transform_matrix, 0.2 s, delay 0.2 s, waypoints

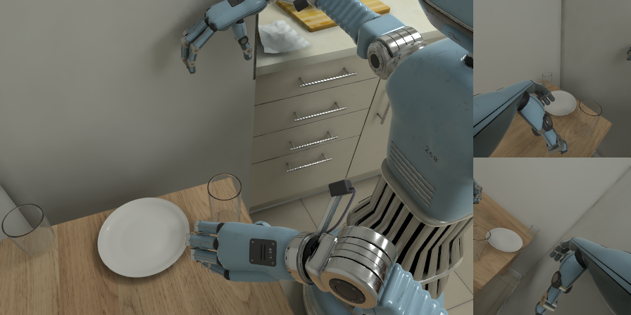R 460 -318 1030, 0 0 -100, 100 0 0, 108, tips 16 23 126, 25 155 127, 7 155 127, -11 156 122, -28 156 103. L 554 71 953, -32 -49 -81, -90 43 9, 102, tips 16 -30 126, 25 -148 127, 6 -148 127, -11 -150 122, -28 -152 106. Camera 670 378 1502, -23 -63 -74, -94 34 0
right matrix: 0.001 1.000 0.000 0.460 1.000 -0.001 0.000 -0.318 0.000 0.000 -1.000 1.030; gripper: 0.108; thumb: 0.016 0.023 0.126; index: 0.025 0.155 0.127; middle: 0.007 0.155 0.127; ring: -0.011 0.156 0.122; little: -0.028 0.156 0.103
left matrix: -0.303 -0.897 -0.322 0.554 -0.756 0.432 -0.492 0.071 0.580 0.094 -0.809 0.953; gripper: 0.102; thumb: 0.016 -0.030 0.126; index: 0.025 -0.148 0.127; middle: 0.006 -0.148 0.127; ring: -0.011 -0.150 0.122; little: -0.028 -0.152 0.106

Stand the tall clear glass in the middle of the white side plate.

right matrix: 0.001 1.000 -0.001 0.460 1.000 -0.001 0.000 -0.318 0.000 -0.001 -1.000 1.030
left matrix: -0.329 -0.855 -0.400 0.563 -0.647 0.513 -0.564 0.045 0.688 0.074 -0.722 0.938; middle: 0.006 -0.149 0.127; ring: -0.011 -0.149 0.122
